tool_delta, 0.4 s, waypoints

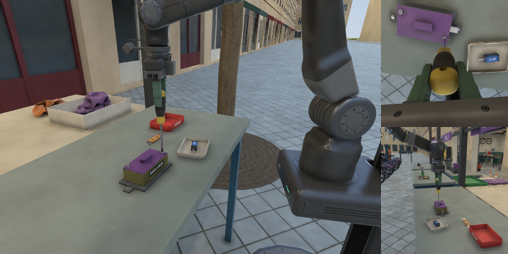R -88 177 635, 0 100 1, 18 -1 98, 31. Base. Camera 404, 0 38 93, 100 0 0

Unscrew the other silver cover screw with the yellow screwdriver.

R500500498500500507469 B500500500
